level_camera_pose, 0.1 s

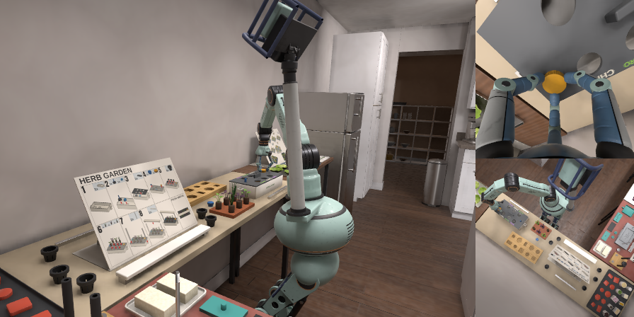R 167 425 1832, 1 100 0, -99 1 14, 35, tips 0 -27 145, 23 12 146, -20 11 146. Base. Camera 517, 1 19 98, 100 -3 0
R542606708501600500401501514035t500500500i500500500m500500500 B500500500

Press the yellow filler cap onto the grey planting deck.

R542607708501600499401501514040t500497500i503502500m497502500
